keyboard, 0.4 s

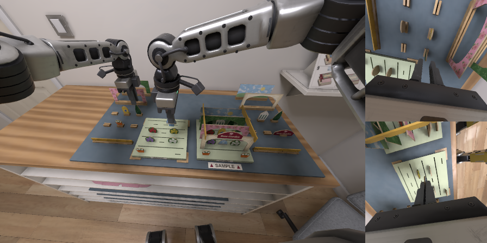R -40 295 300, 0 100 0, -8 0 -100, 2. L -221 336 462, 0 100 0, 7 0 100, 18. Base. Head -6 46. Camera 1299, 0 72 70, 100 0 0

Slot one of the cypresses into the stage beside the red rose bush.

R> a40 f61 s14 x2
